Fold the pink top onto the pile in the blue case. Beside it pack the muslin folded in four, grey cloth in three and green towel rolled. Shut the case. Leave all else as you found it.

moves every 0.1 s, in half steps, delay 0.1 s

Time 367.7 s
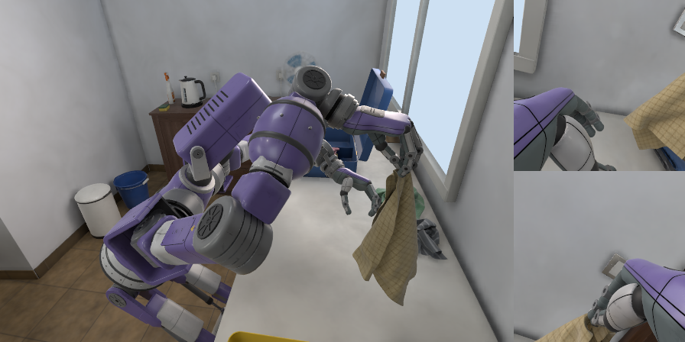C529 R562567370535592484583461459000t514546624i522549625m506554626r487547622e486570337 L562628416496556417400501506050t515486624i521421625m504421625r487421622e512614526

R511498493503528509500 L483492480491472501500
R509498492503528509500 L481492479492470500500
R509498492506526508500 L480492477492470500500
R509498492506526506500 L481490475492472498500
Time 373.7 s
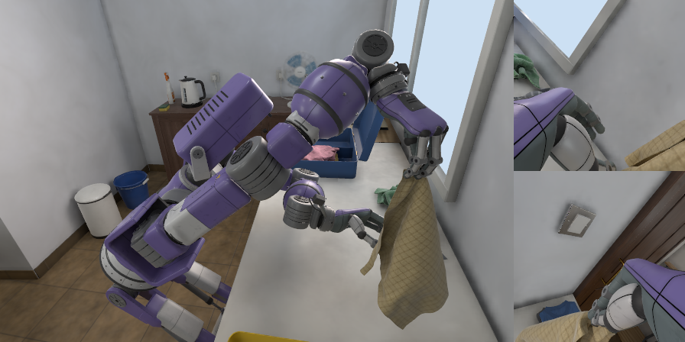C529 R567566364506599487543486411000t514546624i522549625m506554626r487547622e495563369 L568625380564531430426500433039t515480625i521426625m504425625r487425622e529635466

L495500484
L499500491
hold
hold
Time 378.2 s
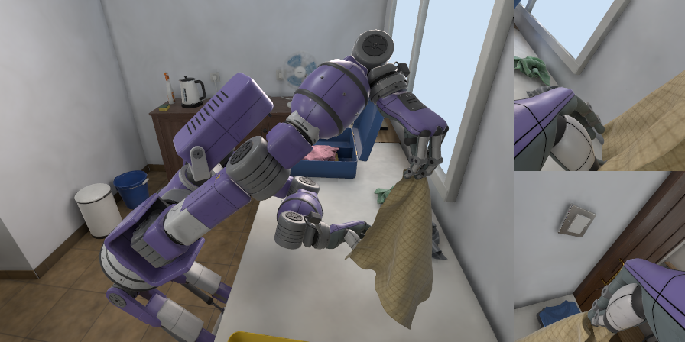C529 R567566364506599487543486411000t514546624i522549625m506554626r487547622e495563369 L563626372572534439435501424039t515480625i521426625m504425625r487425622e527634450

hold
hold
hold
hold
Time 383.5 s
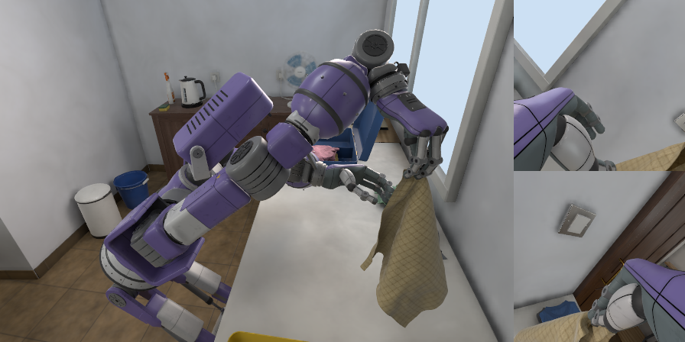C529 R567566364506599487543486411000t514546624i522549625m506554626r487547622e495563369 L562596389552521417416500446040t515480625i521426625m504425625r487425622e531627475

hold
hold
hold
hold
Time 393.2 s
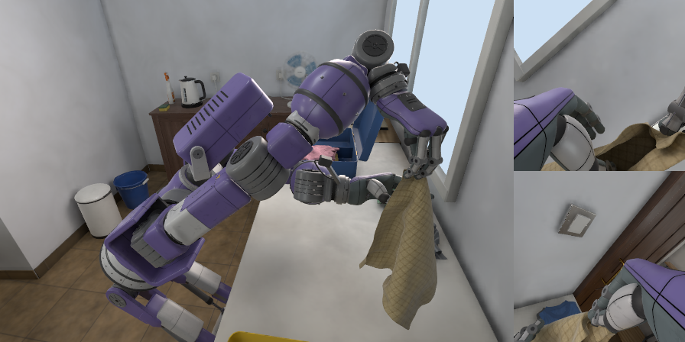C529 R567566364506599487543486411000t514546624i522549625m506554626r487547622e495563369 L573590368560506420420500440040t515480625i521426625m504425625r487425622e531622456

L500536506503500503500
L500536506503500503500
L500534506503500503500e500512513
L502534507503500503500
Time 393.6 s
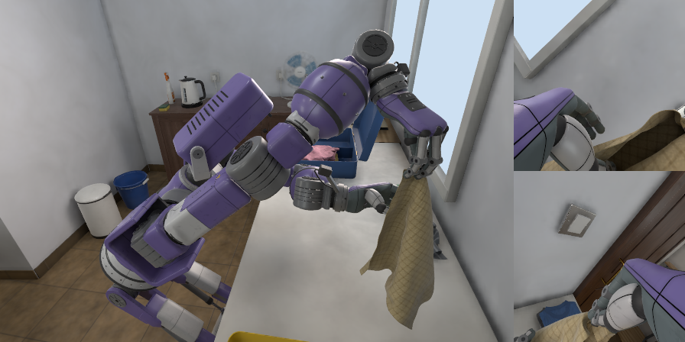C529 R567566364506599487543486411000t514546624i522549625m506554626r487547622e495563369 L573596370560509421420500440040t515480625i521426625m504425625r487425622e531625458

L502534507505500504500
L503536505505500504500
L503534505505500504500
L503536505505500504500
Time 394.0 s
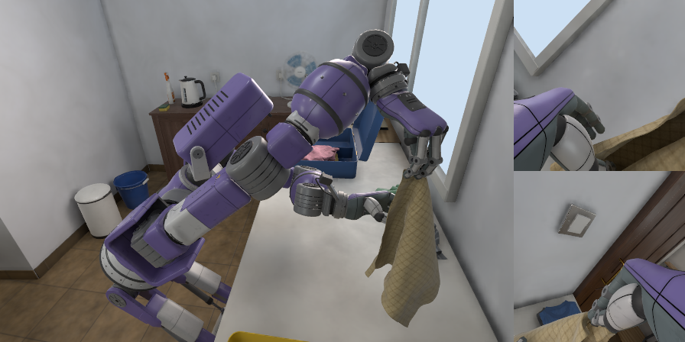C529 R567566364506599487543486411000t514546624i522549625m506554626r487547622e495563369 L573604371560513421420500440040t515480625i521426625m504425625r487425622e530628460

L504536508505500504500e498512512
L505536506505500504500e498512512
L505534506e498512512
L503534505504500501500e498514512
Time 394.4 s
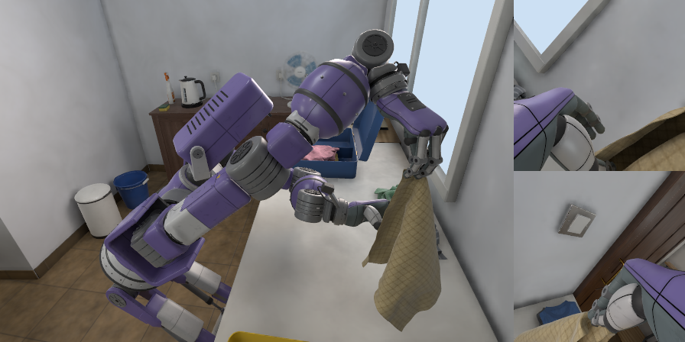C529 R567566364506599487543486411000t514546624i522549625m506554626r487547622e495563369 L574612372559517421420500440040t515480625i521426625m504425625r487425622e530632463

L502534507504500501500e496514511
L502534507503500503500e496514511
L503528505
L503522503
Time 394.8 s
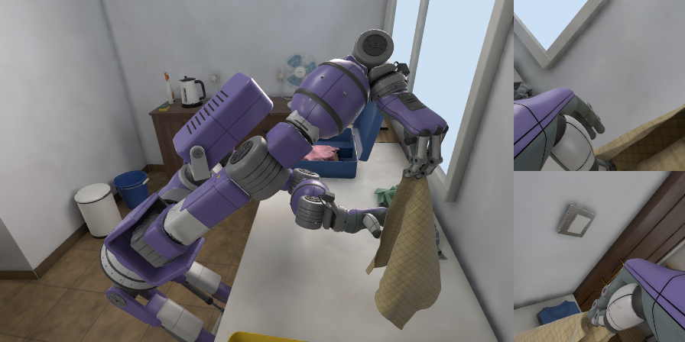C529 R567566364506599487543486411000t514546624i522549625m506554626r487547622e495563369 L574618374559520422420500440040t515480625i521426625m504425625r487425622e529634465

L501510503502500501500
L501504503
hold
hold
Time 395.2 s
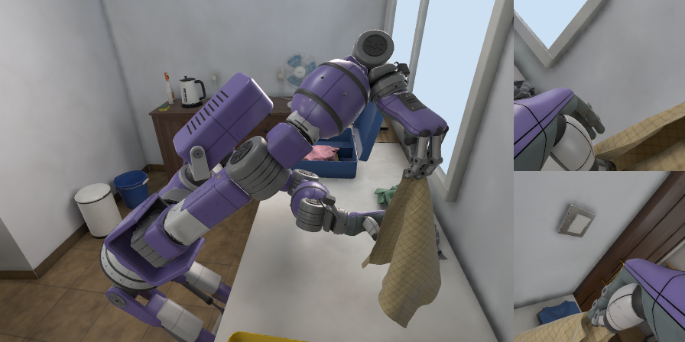C529 R567566364506599487543486411000t514546624i522549625m506554626r487547622e495563369 L575620374559520422420500440040t515480625i521426625m504425625r487425622e529636466

hold
hold
hold
hold
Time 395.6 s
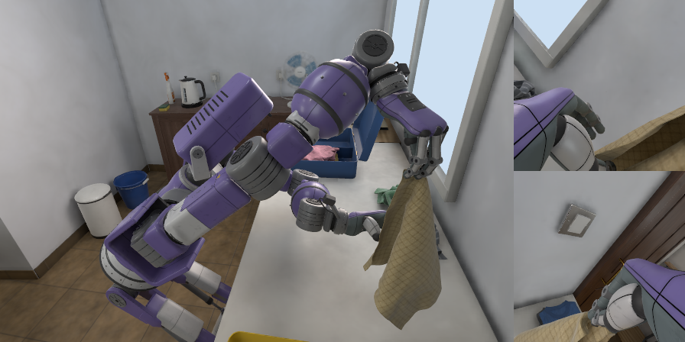C529 R567566364506599487543486411000t514546624i522549625m506554626r487547622e495563369 L575620374559520422420500440040t515480625i521426625m504425625r487425622e529636466

hold
hold
hold
hold
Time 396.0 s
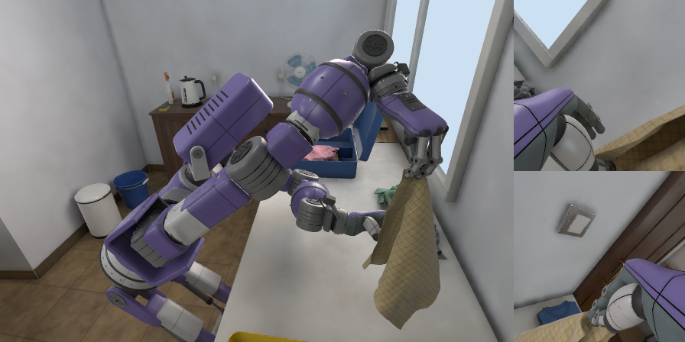C529 R567566364506599487543486411000t514546624i522549625m506554626r487547622e495563369 L575620374559520422420500440040t515480625i521426625m504425625r487425622e529636466

hold
hold
hold
hold
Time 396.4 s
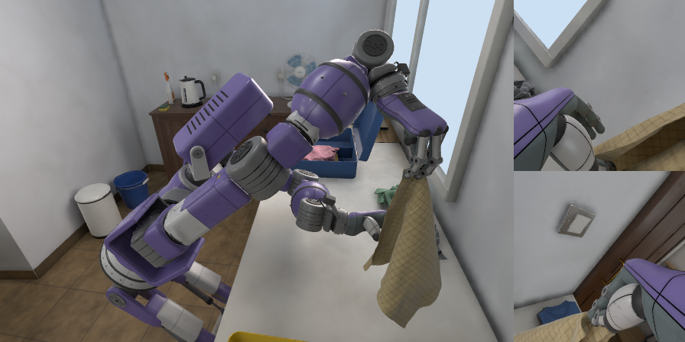C529 R567566364506599487543486411000t514546624i522549625m506554626r487547622e495563369 L575620374559520422420500440040t515480625i521426625m504425625r487425622e529636466

hold
hold
hold
hold
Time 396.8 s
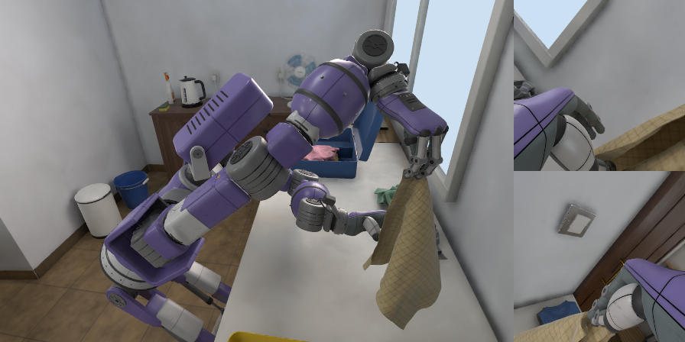C529 R567566364506599487543486411000t514546624i522549625m506554626r487547622e495563369 L575620374559520422420500440040t515480625i521426625m504425625r487425622e529636466

hold
hold
hold
hold
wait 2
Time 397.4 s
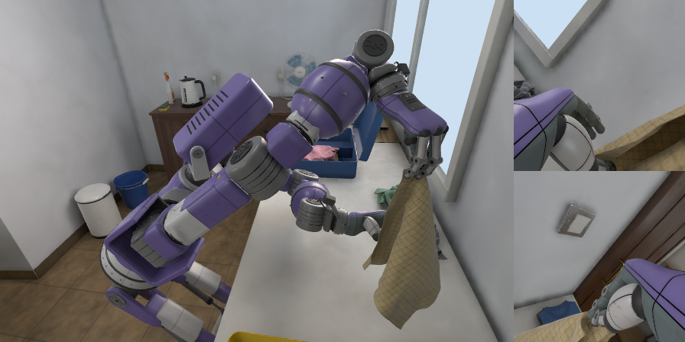C529 R567566364506599487543486411000t514546624i522549625m506554626r487547622e495563369 L575620374559520422420500440040t515480625i521426625m504425625r487425622e529636466

hold
hold
hold
hold
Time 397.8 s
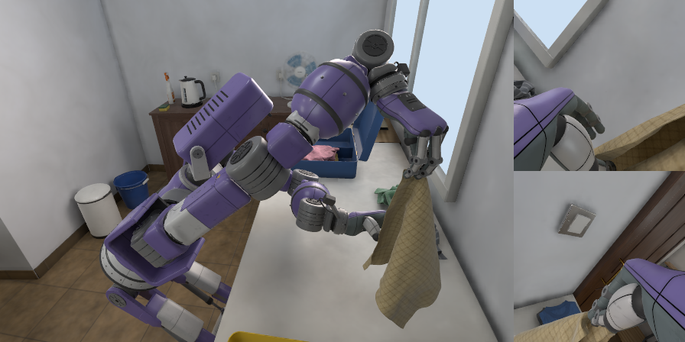C529 R567566364506599487543486411000t514546624i522549625m506554626r487547622e495563369 L575620374559520422420500440040t515480625i521426625m504425625r487425622e529636466

hold
hold
L497506503500496500500
L493514508500492500500
L488520511500490500500
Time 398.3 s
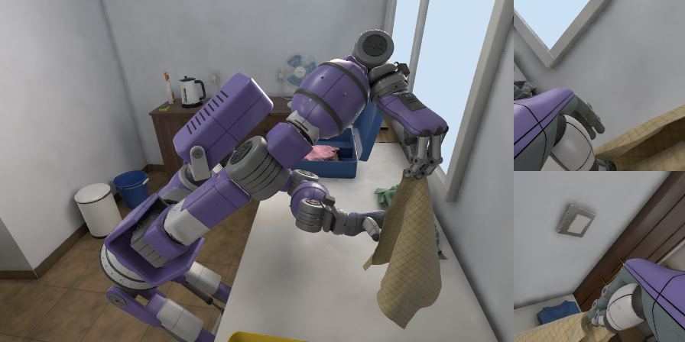C529 R567566364506599487543486411000t514546624i522549625m506554626r487547622e495563369 L574622375561520424422500438040t515480625i521426625m504425625r487425622e529637465

L488522513499488502500
L490520512499490502500
L493516510500492500500
L496510505
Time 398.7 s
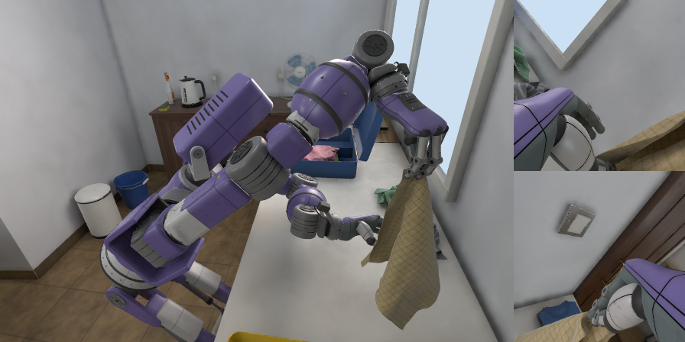C529 R567566364506599487543486411000t514546624i522549625m506554626r487547622e495563369 L572626378566521428427500432040t515480625i521426625m504425625r487425622e527640464

L497502501500498500500
hold
L500500500
hold
L500500500t500495500i500504500m500504500r500505500
L499500497t500494500i500505500m500505500e503492497
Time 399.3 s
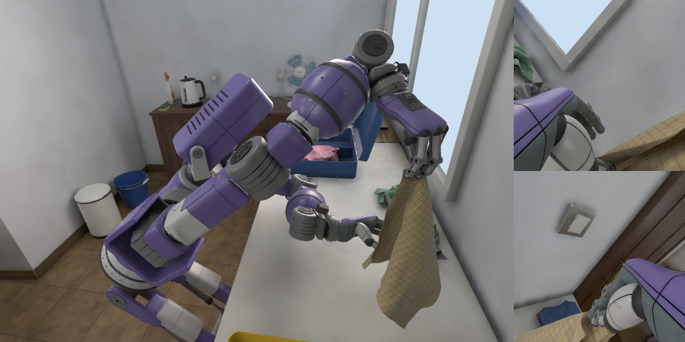C529 R567566364506599487543486411000t514546624i522549625m506554626r487547622e495563369 L572626378567521429427500432039t515480625i521426625m504426625r487425622e527640464

L497500497t500494500m500505500r500506500
L495500496t500495500i500505500m500505500r500506500
L495500496t500495500i500505500m500505500r500506500
L495500494t499495500i500505500m500505500r500506500
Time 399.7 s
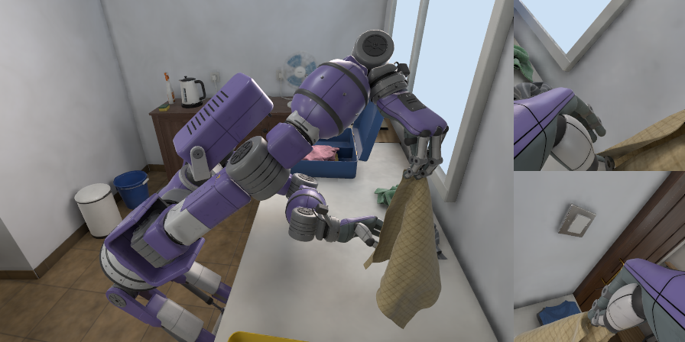C529 R567566364506599487543486411000t514546624i522549625m506554626r487547622e495563369 L571626377567521429427500432025t516473625i521432625m504432625r487433622e528639464

L495500494t499495500i500505500m500505500r500506500
L495500496t500495500i500505500m500505500r500506500
L495500496t500495500i500505500m500505500r500506500
L495500496t500495500i500505500m500505500r500506500
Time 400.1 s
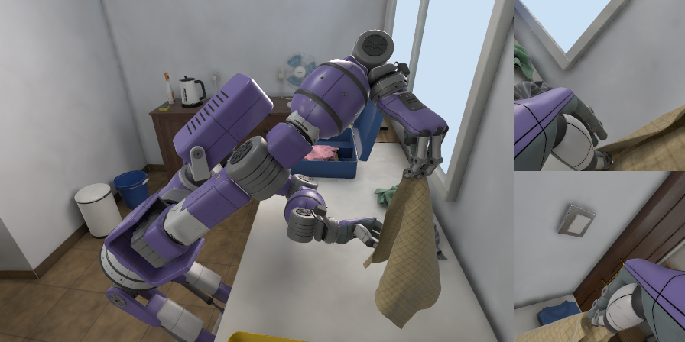C529 R567566364506599487543486411000t514546624i522549625m506554626r487547622e495563370 L570626376567521429427500432013t515466625i521439625m504439625r487441622e527640462

L495500496t500495500i500505500m500505500r500506500
L495500496t500495500i500505500m500505500r500506500
L495500496t500494500i500505500m500505500r500506500
L495500496t500494500i500505500m500505500r500505499
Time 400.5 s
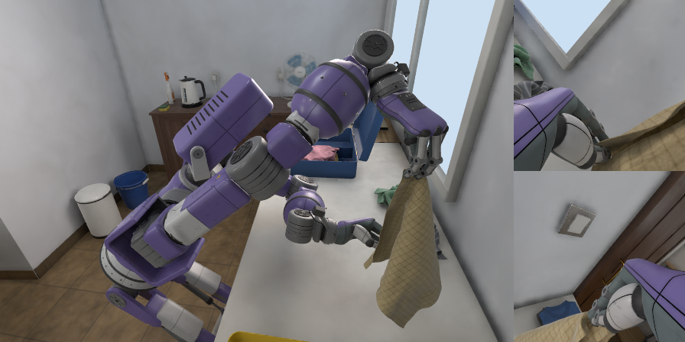C529 R567566364506599487543486411000t514546624i522549625m506554626r487547622e495563370 L569626375567521429427500431000t515460625i521445626m504445625r487449622e527640461

L497500497t500494500i500506500m500505500
L499500497t500494499i500507499m500506500
Lt500492498m500504499
Lt502475491i498515494m501508496
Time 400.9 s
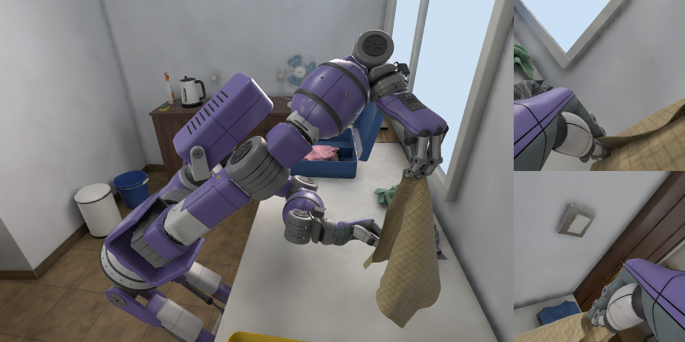C529 R567566364506599487543486411000t514546624i522549625m506554626r487547622e495563370 L569626375567521429427500432000t515460626i522447626m504450626r487452621e527640461

Lt504462483i497522490m501511494
Lt505457478i497526488m501512493
Li497527487
Lt505459478m502510494
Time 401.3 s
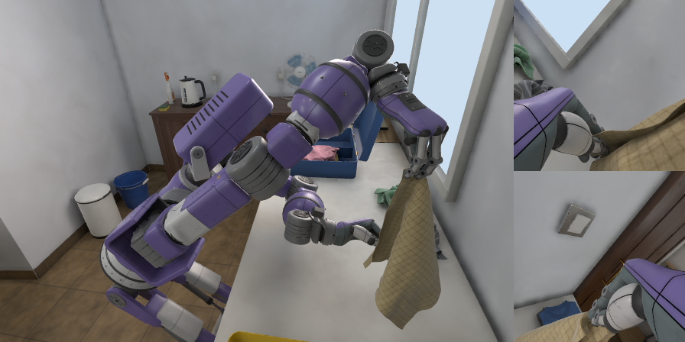C529 R567566364506599487543486411000t514546624i522549625m506554626r487547622e495563369 L569626375567521429427500432000t515457626i522447627m505452625r487453621e527640461

hold
hold
hold
hold
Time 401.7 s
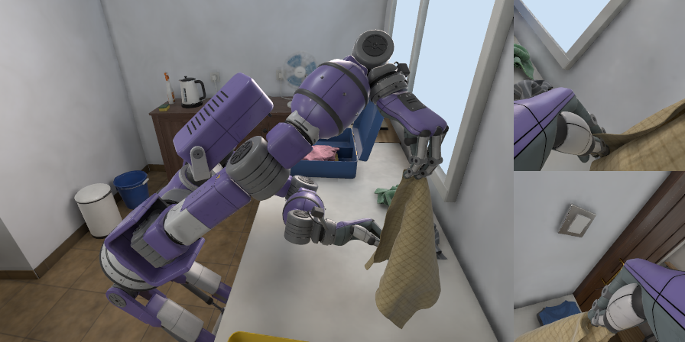C529 R567566364506599487543486411000t514546624i522549625m506554626r487547622e495563369 L569626375567521429427500432000t515457625i522447626m503453625r487453621e527640461

hold
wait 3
B497501500
B486506500
B471512500
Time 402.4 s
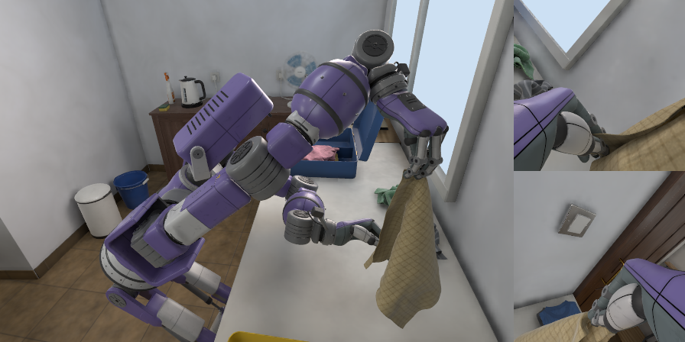C529 R567566364506599487543486411000t514546624i522549625m506554626r487547622e495563370 L569626375567521429427500432000t515457625i522447626m503453625r487453621e527640461

B459517500
B454519500
B458518499
B470513499
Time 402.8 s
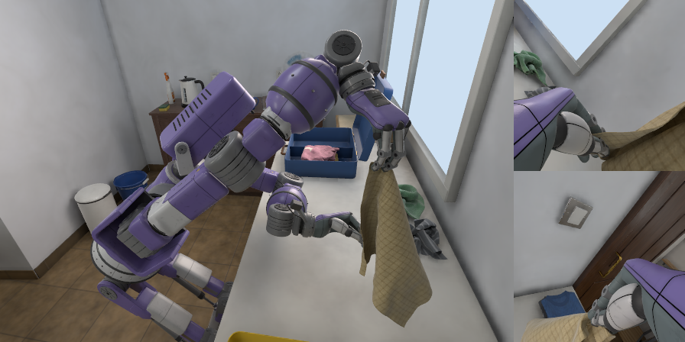C529 R551565375506599487543486411000t514546624i522549625m506554626r487547622e478563382 L553626386567520429427500432000t515457625i522447626m503453625r487453621e510640473

B486506500
R508506494502502501500 L506504495502498501500
L506504495
R503502499
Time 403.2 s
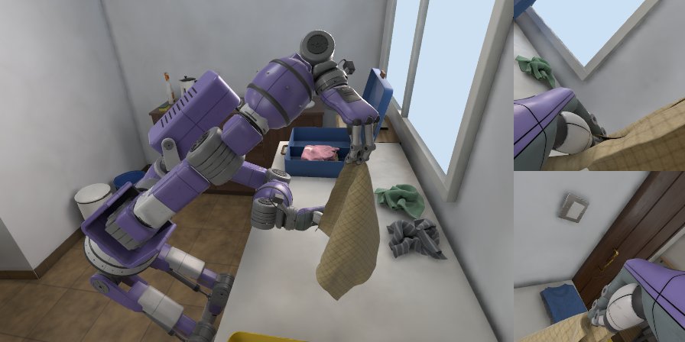C529 R546566378506599487542486410000t514546624i522549625m506554626r487547622e475564384 L548626389567521429428500431000t515457625i522447626m503453625r487453621e507640475

hold
hold
hold
hold
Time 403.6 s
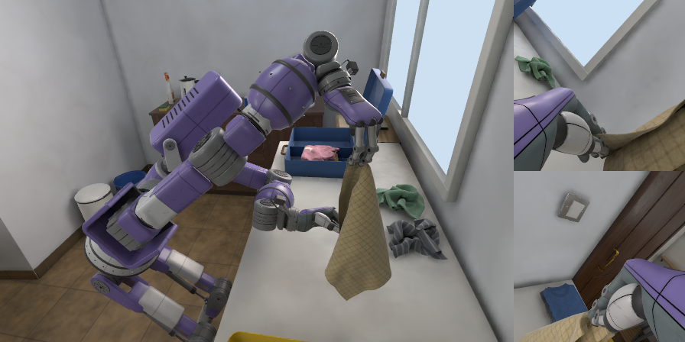C529 R546566378506599487542486410000t514546624i522549625m506554626r487547622e475563384 L548626389568521429428500431000t515457625i522447626m503453625r487453621e507640475

hold
hold
hold
hold
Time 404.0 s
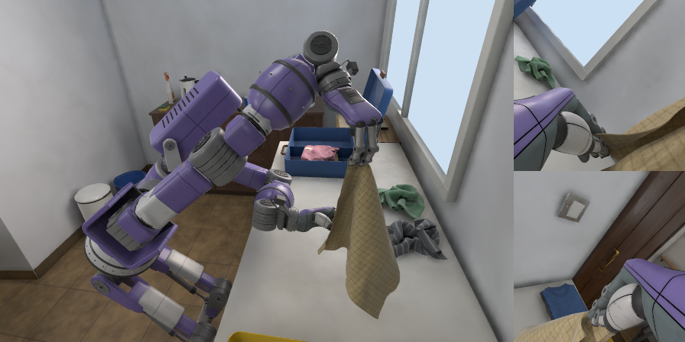C529 R546566378506599487542486410000t514546624i522549625m506554626r487547622e475563384 L548626389568521429428500431000t515457625i522447626m503453625r487453621e507640475

hold
hold
hold
hold
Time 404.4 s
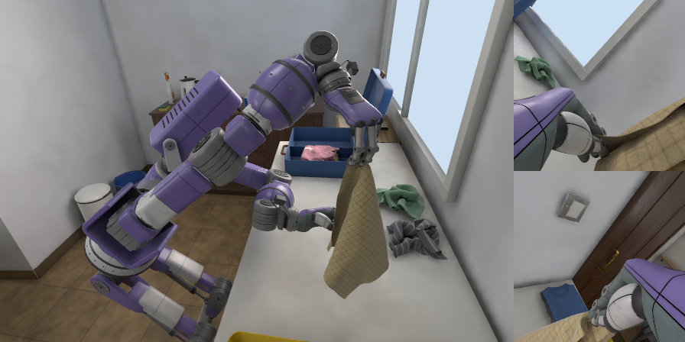C529 R546566378506599487542486410000t514546624i522549625m506554626r487547622e475563384 L548626389568521429428500431000t515457625i522447626m503453625r487453621e507640475

hold
hold
hold
hold
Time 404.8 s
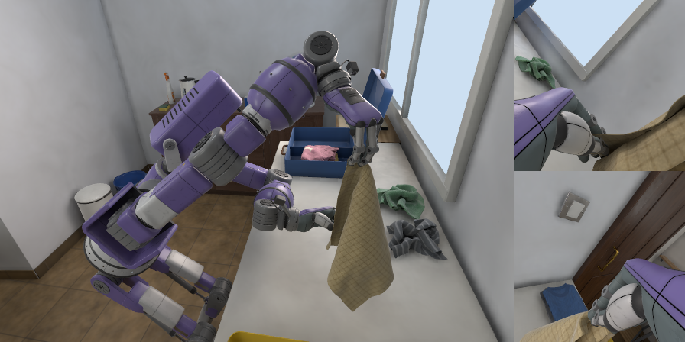C529 R546566378506599487542486410000t514546624i522549625m506554626r487547622e475563384 L548626389568521429428500431000t515457625i522447626m503453625r487453621e507640475

hold
hold
hold
hold
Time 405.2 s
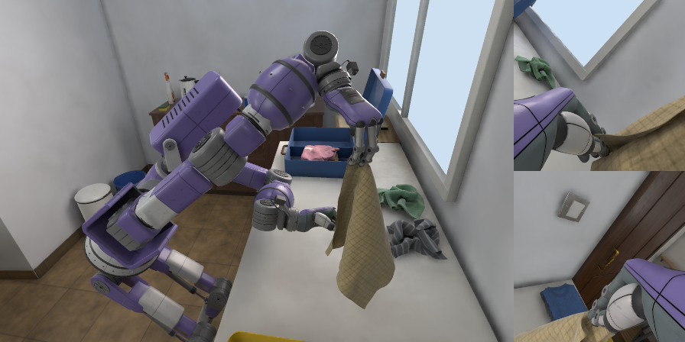C529 R546566378506599487542486410000t514546624i522549625m506554626r487547622e475563384 L548626389568521429428500431000t515457625i522447626m503453625r487453621e507640475

hold
hold
hold
hold
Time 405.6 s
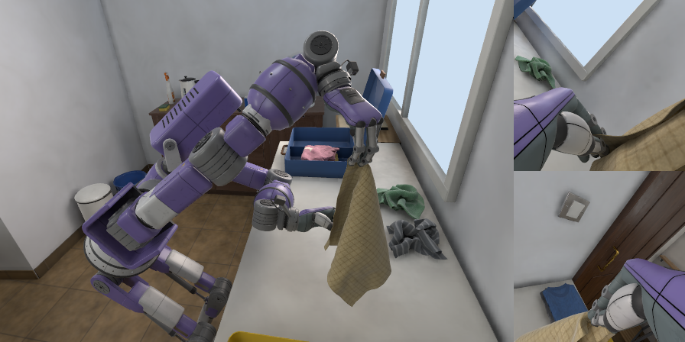C529 R546566378506599487542486410000t514546624i522549625m506554626r487547622e475563384 L548626389568521429428500431000t515457625i522447626m503453625r487453621e507640475

hold
hold
hold
hold
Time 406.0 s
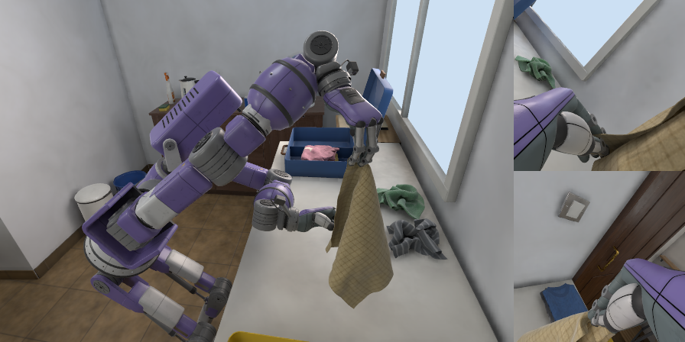C529 R546566378506599487542486410000t514546624i522549625m506554626r487547622e475563384 L548626389568521429428500431000t515457625i522447626m503453625r487453621e507640475

hold
hold
hold
hold
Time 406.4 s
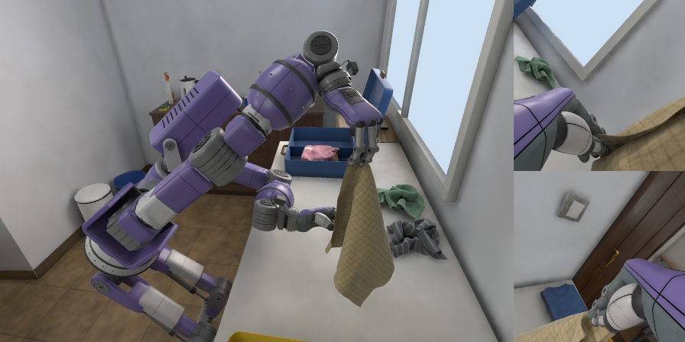C529 R546566378506599487542486410000t514546624i522549625m506554626r487547622e475563384 L548626389568521429428500431000t515457625i522447626m503453625r487453621e507640475

hold
hold
hold
hold
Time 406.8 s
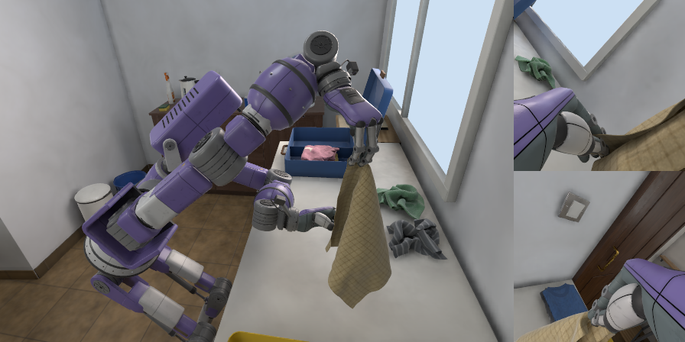C529 R546566378506599487542486410000t514546624i522549625m506554626r487547622e475563384 L548626389568521429428500431000t515457625i522447626m503453625r487453621e507640475

hold
hold
hold
hold
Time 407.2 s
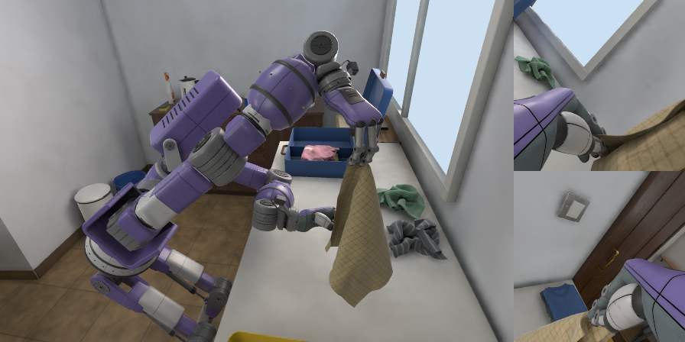C529 R546566378506599487542486410000t514546624i522549625m506554626r487547622e475563384 L548626389568521429428500431000t515457625i522447626m503453625r487453621e507640475

hold
hold
hold
hold
